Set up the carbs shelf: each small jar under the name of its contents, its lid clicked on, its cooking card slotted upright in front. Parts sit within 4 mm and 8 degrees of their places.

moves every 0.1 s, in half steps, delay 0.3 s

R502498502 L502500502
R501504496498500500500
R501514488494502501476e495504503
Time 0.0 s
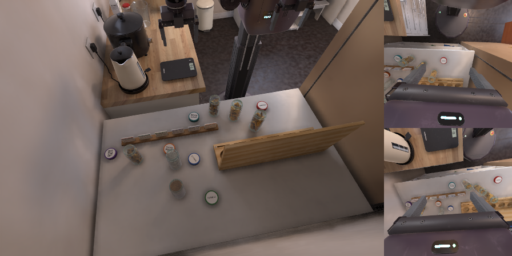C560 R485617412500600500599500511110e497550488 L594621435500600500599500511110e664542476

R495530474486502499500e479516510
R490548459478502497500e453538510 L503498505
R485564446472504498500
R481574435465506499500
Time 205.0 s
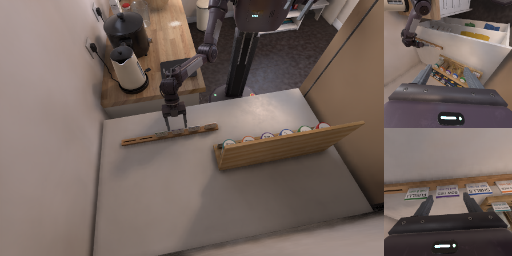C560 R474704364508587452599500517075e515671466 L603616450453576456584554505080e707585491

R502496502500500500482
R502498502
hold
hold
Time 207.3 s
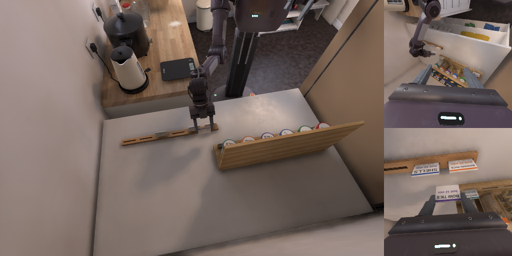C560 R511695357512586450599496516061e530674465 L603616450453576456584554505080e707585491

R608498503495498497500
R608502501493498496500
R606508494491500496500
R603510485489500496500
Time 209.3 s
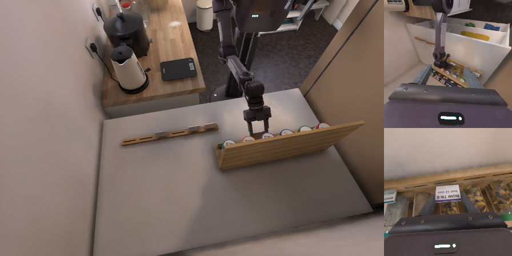C560 R573699351518575437598492519061e545680472 L603616450453576456584555505080e707585491

R500508498
R498508500
R498506502
R497504503
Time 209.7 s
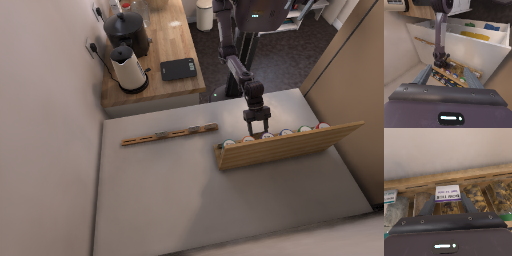C560 R572700350518575437598492519061e545680472 L603616450453576456584554505080e707585491

R497504503
R497502505
R496502507
R496504507
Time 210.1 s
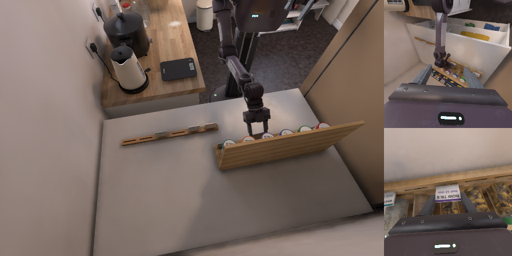C560 R572701350518575437598492519061e545680472 L603616450453576456584555505080e707585491

R495502505504500501500
R498504502513500507500
R498506498522502513500
R501508494525502516500
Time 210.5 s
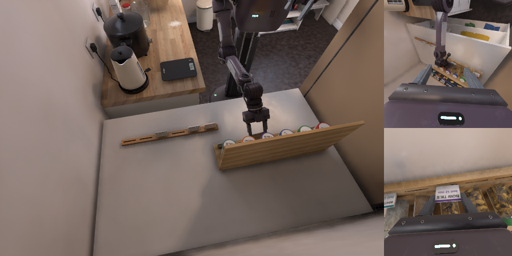C560 R572702351519575436598492519061e545681473 L603616450453576456584555505080e707585491

R501508494522500513500
R503504497513500507500
R502502500
R500500502
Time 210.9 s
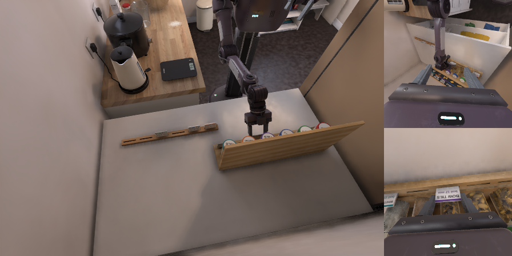C560 R572704350511584448598498517061e545674466 L603616450453576456584554505080e707585491

hold
hold
hold
R498498502498500500514
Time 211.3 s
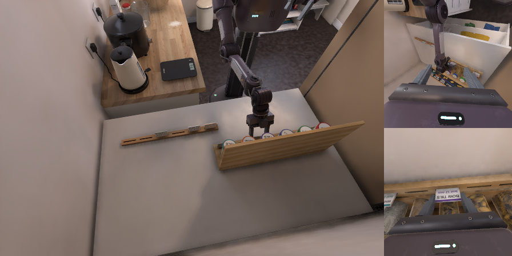C560 R573705349509588453599500517061e546670462 L603616450453576456584554505080e707585491

hold
hold
hold
hold
hold
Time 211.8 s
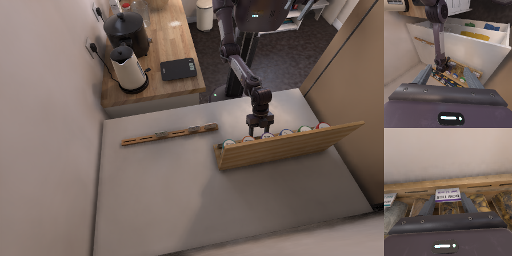C560 R573705349509587452599500517061e546670463 L603616450453576456584555505080e707585491

hold
hold
hold
hold
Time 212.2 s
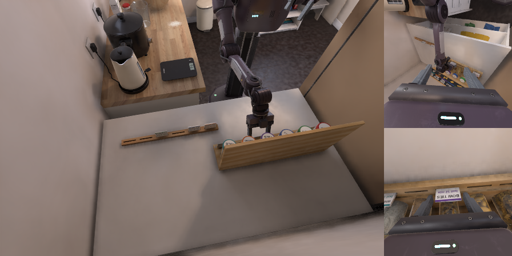C560 R573705349509587452599500517075e546670463 L603616450453576456584555505080e707585491

hold
hold
hold
hold
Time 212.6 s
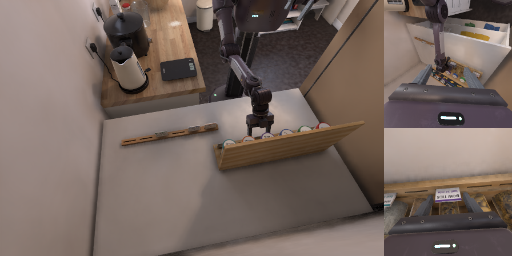C560 R573705349509587452599500517075e546670463 L603616450453576456584554505080e707585491

hold
R498488510
R495476515
R481470523496502499500
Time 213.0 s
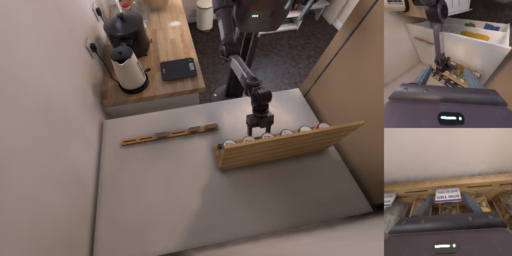C560 R573705349509587452599500517075e546670463 L603616450453576456584555505080e707585491

R464470527490504500500
R442482524480508498500
R421496518470508496500
R409502515466506495500
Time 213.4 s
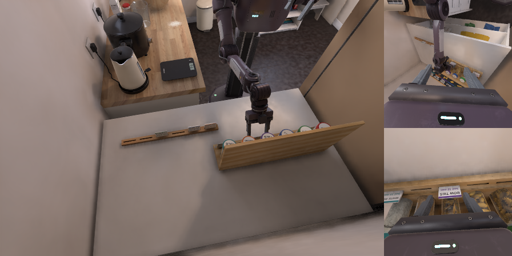C560 R570700352508586450599500516075e545673465 L603616450453576456584555505080e707585491

R403500512466504497500
R400496509466500497500
R397492511470498496500
R396490517480496498500
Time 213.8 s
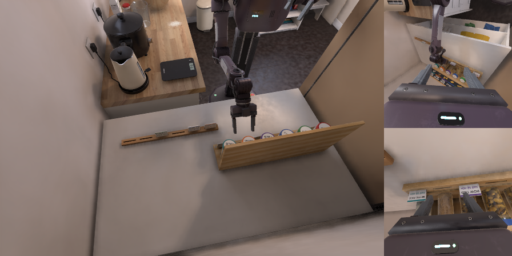C560 R553699356508573432599500511075e537685477 L603616450453576456584554505080e707585491

R395488521490494500500
R396490527502496500500
R399490534514496501500
R404494539524496503500
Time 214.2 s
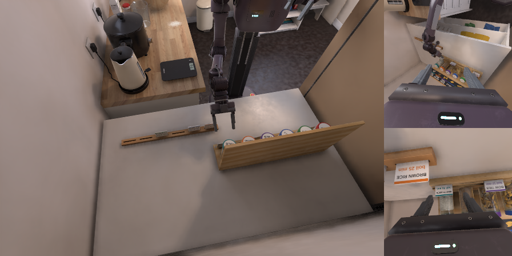C560 R530698358511558419599500513075e534691488 L603616450453576456584555505080e707585491

R414496541532498505500
R426498541536500506500
R437498538534500505500
R455498529526500503500
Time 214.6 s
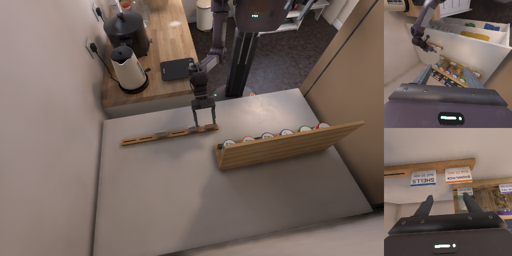C560 R507696366512568428599500516075e533688482 L603616450453576456584554505080e707585491

R473496521518500504500
R487498512
R497498503502502500500
hold
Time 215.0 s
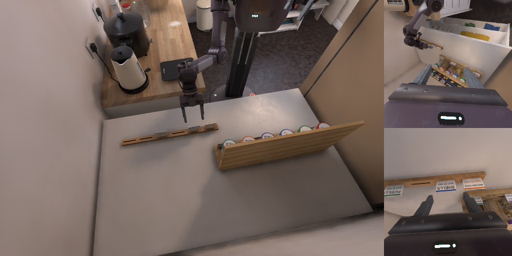C560 R495696372510582444599500517075e530681472 L603616450453576456584554505080e707585491

R502498502
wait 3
R502498502
hold
R502498502
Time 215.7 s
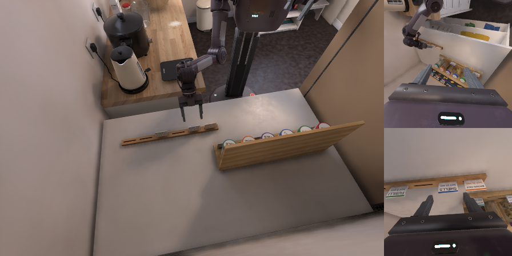C560 R494696373509584446599500516075e529680471 L603616450453576456584554505080e707585491

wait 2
R501510494
R503524484500498500500
R505538477
R504544472
R502534480
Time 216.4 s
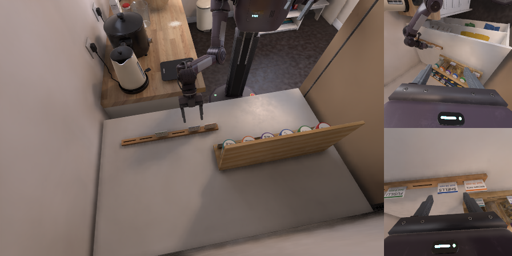C560 R495698372509584446599500516075e529680472 L603616450453576456584554505080e707585491

R500520490
hold
R502500502
hold
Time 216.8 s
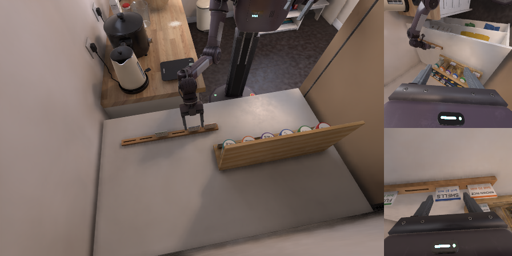C560 R495706366509584446599500517075e523681473 L603616450453576456584554505080e707585491

R502498502500500500482
hold
hold
hold
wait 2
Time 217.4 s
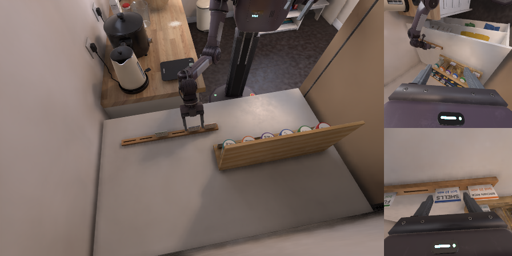C560 R496707366509584446599500517075e522681474 L603616450453576456584554505080e707585491

hold
R500498502500500500495
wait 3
R500488502
R502478502
R510466500
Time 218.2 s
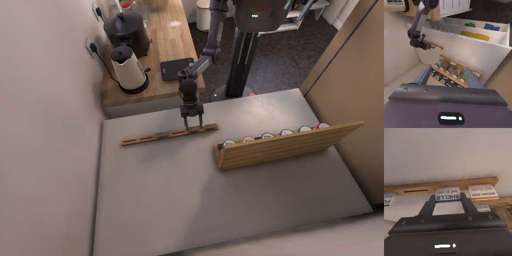C560 R495707366509584446599500517061e522681473 L603616450453576456584554505080e707585491

R522458494
R546462485
R570472478498500498500
R590478478
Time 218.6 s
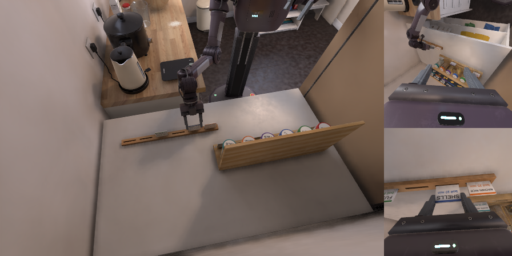C560 R496703366509584446599500517061e523680472 L603616450453576456584554505080e707585491

R604482483498500498500
R608486490501500496500
R607488498501500496500
R607490505499498496500
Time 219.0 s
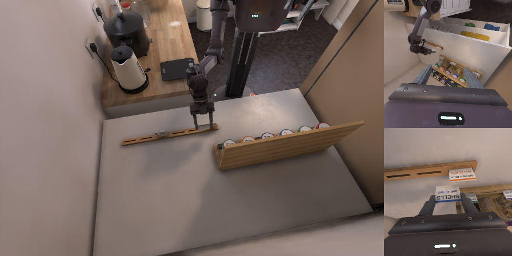C560 R510697361510584446599499516061e528679470 L603616450453576456584554505080e707585491

R609492507499498496500
R607494506499500496500
R607498508497500495500
R607500505495500497500
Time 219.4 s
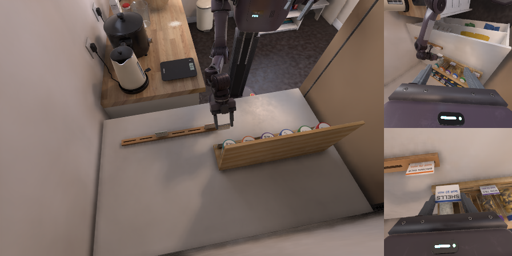C560 R535694360512583446599496517061e535680472 L603616450453576456584554505080e707585491

R609504499493500496500
R606510492489498496500
R601512487487498495500
R596514480485500495500
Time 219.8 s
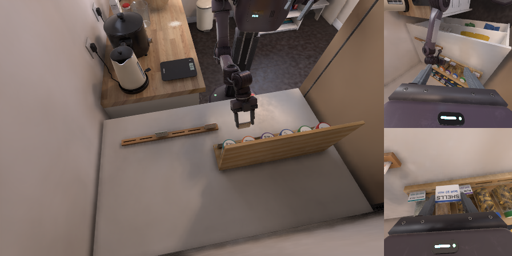C560 R560694361514582444598494517061e539682474 L603616450453576456584554505080e707585491

R587516474483500494500
R562512476485498495500
R538506484490498498500
R518500494494500499500
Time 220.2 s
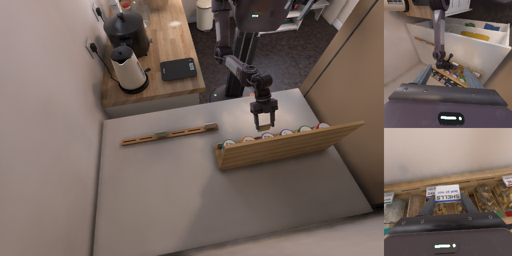C560 R583697358517576437598492517061e540681472 L603616450453576456584554505080e707585491

R502498498
hold
hold
hold
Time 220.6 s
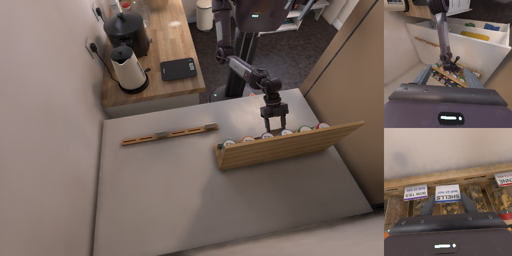C560 R594699354519570431598492519061e541679470 L603616450453576456584555505080e707585491

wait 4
R496502501
R496508499
R498510502502500500500
R500506502
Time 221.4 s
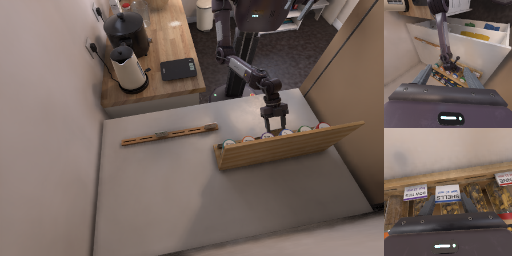C560 R594699354519570431598492519061e541679470 L603616450453576456584555505080e707585491

R500504502
R497504503
R497502505
R496500507
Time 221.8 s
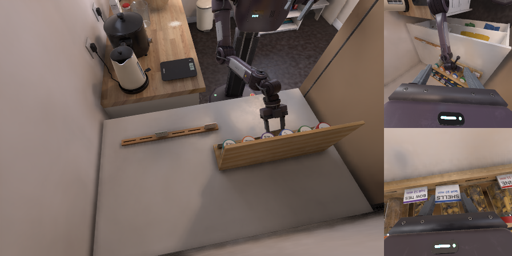C560 R593701354519571432598492518061e541679470 L603616450453576456584554505080e707585491

R494502507
R495502505504500501500
R496506501513502507500
R497508497522502513500
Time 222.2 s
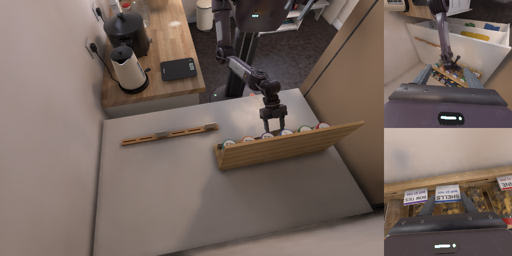C560 R593702354519571432598492519061e541679470 L603616450453576456584555505080e707585491

R501508496525502516500
R501508494521500515500
R500506498512500509500
R500504502
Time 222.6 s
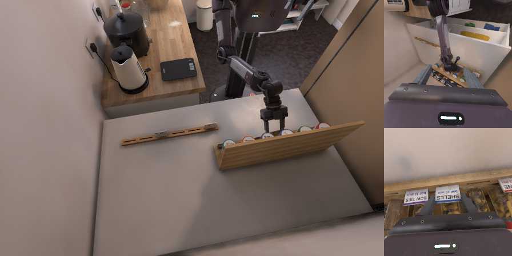C560 R593703353515577438598495518061e543675467 L603616450453576456584554505080e707585491

hold
hold
hold
hold
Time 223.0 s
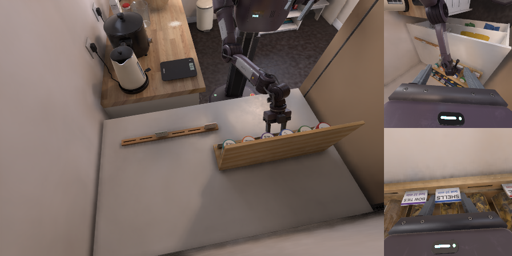C560 R594705352509584447599501517061e548669462 L603616450453576456584554505080e707585491

R500498502500500500514
hold
hold
hold
hold
